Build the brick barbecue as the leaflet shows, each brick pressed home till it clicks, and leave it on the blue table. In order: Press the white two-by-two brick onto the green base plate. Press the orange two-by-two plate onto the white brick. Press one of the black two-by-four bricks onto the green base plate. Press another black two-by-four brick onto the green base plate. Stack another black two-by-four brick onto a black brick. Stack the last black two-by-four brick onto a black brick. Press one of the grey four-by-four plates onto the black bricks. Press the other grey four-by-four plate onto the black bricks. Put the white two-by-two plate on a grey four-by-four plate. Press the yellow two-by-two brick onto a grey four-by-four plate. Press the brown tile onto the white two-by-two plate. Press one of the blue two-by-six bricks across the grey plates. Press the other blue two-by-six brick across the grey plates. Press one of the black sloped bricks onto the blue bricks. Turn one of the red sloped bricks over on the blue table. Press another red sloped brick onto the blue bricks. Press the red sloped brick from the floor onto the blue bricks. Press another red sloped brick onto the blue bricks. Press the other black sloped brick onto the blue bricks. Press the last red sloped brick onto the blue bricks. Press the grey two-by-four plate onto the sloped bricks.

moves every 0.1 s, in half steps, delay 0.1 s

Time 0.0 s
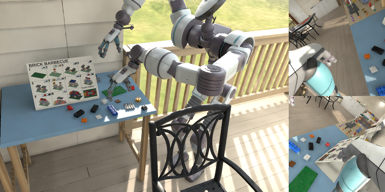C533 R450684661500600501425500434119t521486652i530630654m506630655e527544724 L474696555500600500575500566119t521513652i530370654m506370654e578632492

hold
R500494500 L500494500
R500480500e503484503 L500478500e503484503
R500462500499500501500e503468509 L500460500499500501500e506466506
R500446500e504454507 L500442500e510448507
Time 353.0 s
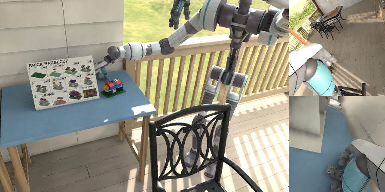C533 R422755684498599489400498491026t524526633i525590635m509554592e555696736 L541579529500600500554500584119t521514652i530370654m506370654e663556521

Rt500509500i501490500
Rt500507500i500495500
Rt500499500i500499500
Rt501496499i501497498m500500499
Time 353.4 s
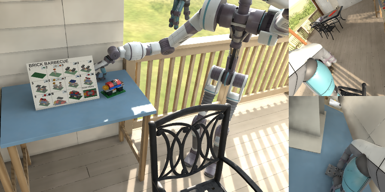C533 R422755684498599489400497491012t524535634i526581636m509554592e555696736 L541579529500600500554500584119t521514652i530370654m506370654e663556521

Rt501499498i501494497m500500496
Rt501506498i502490497
Ri501492498m500500496
R500496500i501491497m500500496
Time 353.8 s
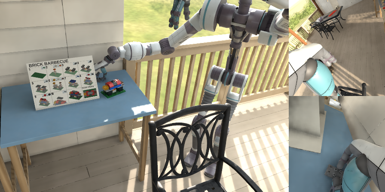C533 R422755684499599489400498491013t525532633i526579635m509554589e555696736 L541579529500600500554500584119t521514652i530370654m506370654e663556521

R500494500t500507497m500500496
R500482500m500500496
R500472500m500500496
R500464500
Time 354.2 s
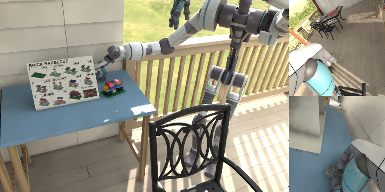C533 R422753684499599489400498491013t525533634i526579635m509554584e555696736 L541579529500600500554500584119t521514652i530370654m506370654e663556521

R500468500m500500497
R500480500
Rm500501498
hold
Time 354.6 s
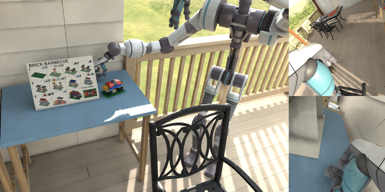C533 R422747684498599489400497491013t525533634i526579635m509554580e554695738 L541579529500600500554500584119t521514652i530370654m506370654e663556521

hold
R519482476500516500500
R542462451499534499500
R561446433499548499500
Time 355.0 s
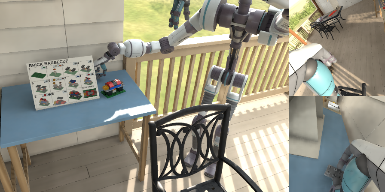C533 R423746683498599489400498495013t525533634i526579635m509555579e555696737 L541579529500600500554500584119t521514652i530370654m506370654e663556521

R564442428500552500500
R566442425501554499500
R567446422500556497500e507540415
R568454421500556497500
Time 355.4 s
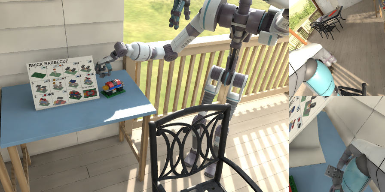C533 R435735669494599489404498529013t525533634i526579635m509555579e561707724 L541579529500600500554500584119t521514652i530370654m506370654e663556521

R571462418500556497500
R574472415501554496500
R569482419501550496500
R548504440501536499500e504516427
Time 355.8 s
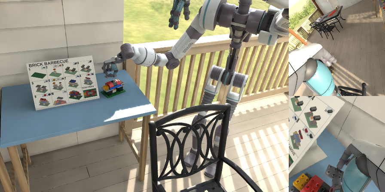C533 R449727653491599490423499563013t525533634i526579635m509555579e563714704 L541579529500600500554500584119t521514652i530370654m506370654e663556522

R526524469501520499500
R510532490
R503526497
R501516499501500499500
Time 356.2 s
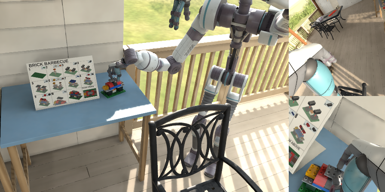C533 R456730645489599493435499576013t525533634i526579635m509555579e565717695 L541579529500600500554500584119t521514652i530370654m506370654e664556521

hold
hold
hold
R500502500
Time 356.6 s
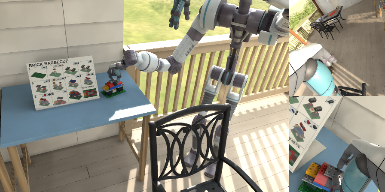C533 R456731645490599493435498576013t525533634i526579635m509555579e566717694 L541579529500600500554500584119t521514652i530370654m506370654e664556521

R500498500
R500498497
R501500496
hold
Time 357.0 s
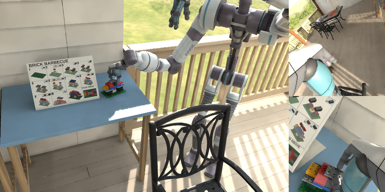C533 R456731645490599493435499576013t525533634i526579636m509555579e565717694 L541579529500600500554500584119t521514652i530370654m506370654e664556521

R500506500
R500510500
R500516500
R500518500
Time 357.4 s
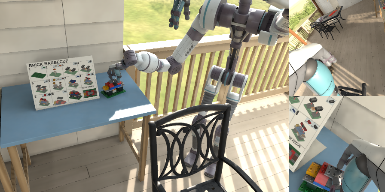C533 R456731644490599493435498576013t525533634i526579635m509555579e566717694 L541579529500600500554500584119t521514652i530370654m506370654e664556522

R500520500
R500514500
R500508500
R500506500
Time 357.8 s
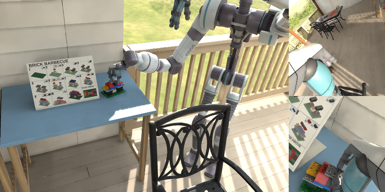C533 R457732644490599493435498576013t525534633i526580635m509555579e566717694 L541579529500600500554500584119t521514652i530370654m506370654e664556521

hold
hold
hold
Rt499505498i502492497
